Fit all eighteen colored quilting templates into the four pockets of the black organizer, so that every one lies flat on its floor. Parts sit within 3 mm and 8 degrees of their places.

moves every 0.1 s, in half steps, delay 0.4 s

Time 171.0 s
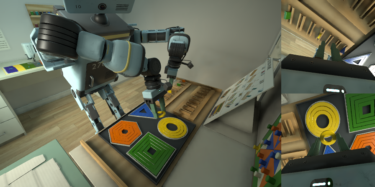C531 R524594364521596481434500425049e446511345 L543590423499600507461506408020e561527492

R516524490506500508500 L502506508
R504514494 L500500502
R500506498
hold
hold
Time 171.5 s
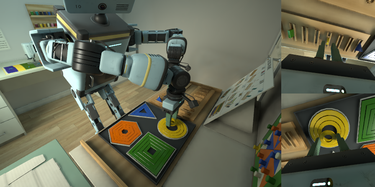C531 R535602359501600499435500424049e459527354 L545596431501600499434500425020e562530506

hold
R500504492502500500500 L500506500
R500510486 L502514500
R500510488 L502522500
R502506496 L500524500
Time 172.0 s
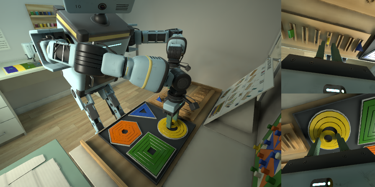C531 R535603359501600499435500424049e460528355 L545596431501600499434500424020e562531506

R502504500 L500520502
R500504500 L500514500
R500502500 L500508500
hold
hold
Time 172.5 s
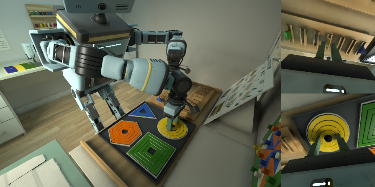C531 R535605357501600500435500424049e461530355 L545600431501600499435500424020e562533506

L500500500502500500480
hold
R500502500
hold
hold
